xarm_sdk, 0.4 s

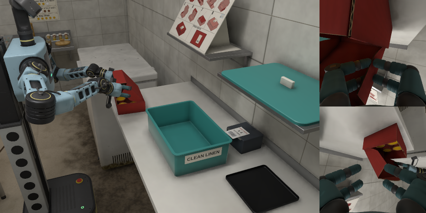R 453 -165 1011, 61 58 -53, -73 68 -9, 42, tips 19 -29 113, 19 29 113, -19 29 113, -19 -28 113. L 526 93 958, 83 -50 -24, 48 86 -16, 0, tips 18 7 109, 19 -9 110, -19 -9 110, -19 7 109. Base. Camera 233 -1380 1602, 28 83 -48, 94 -33 -1
right.set_servo_cartesian([453.2, -165.3, 1011.2, -170.0, 57.4, -124.7])
right.set_gripper_position(318)
right.move_thumb(18.6, -28.9, 113.1)
right.move_index(18.6, 29.1, 113.2)
right.move_middle(-18.6, 28.5, 112.7)
right.move_ring(-18.6, -28.2, 112.5)
left.set_servo_cartesian([525.5, 93.1, 958.2, -145.9, 73.2, -175.9])
left.set_gripper_position(2)
left.move_thumb(18.2, 7.5, 108.7)
left.move_index(18.6, -9.0, 109.5)
left.move_middle(-18.6, -9.4, 109.7)
left.move_ring(-18.6, 7.2, 108.8)
base.move(0.0, 0.0, 0.0)

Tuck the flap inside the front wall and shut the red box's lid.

right.set_servo_cartesian([462.0, -118.2, 1052.8, -160.8, 28.0, -101.9])
right.move_index(18.6, 29.7, 112.6)
right.move_middle(-18.6, 29.9, 112.8)
right.move_ring(-18.6, -29.2, 112.0)
left.set_servo_cartesian([525.5, 93.2, 958.4, -144.8, 73.3, -175.0])
left.set_gripper_position(0)
left.move_thumb(18.3, 6.6, 109.0)
left.move_index(18.6, -4.0, 105.1)
left.move_middle(-18.6, -5.5, 106.0)
left.move_ring(-18.6, 6.4, 108.7)
base.move(0.0, -0.1, 0.0)
